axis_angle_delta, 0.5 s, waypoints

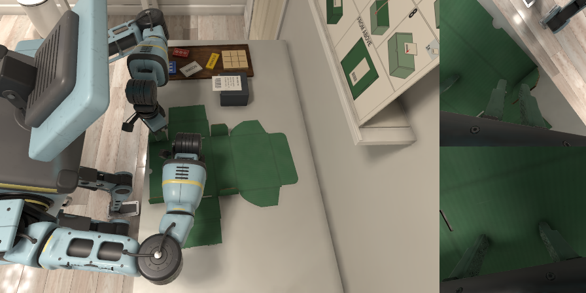R 473 -26 15, 0 0 -100, -2 100 0, 76. L 357 95 96, 2 -6 -100, -58 82 -6, 21. Base. Camera 507 -408 898, 7 48 -87, 100 -9 3

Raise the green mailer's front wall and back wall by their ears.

right position: 0.0 0.1 -1.2; rotation: 0.29 0.96 0.05 0.4; gripper: 7.6
left position: 0.3 0.9 0.8; rotation: 0.04 0.04 1.00 21.7; gripper: 10.4
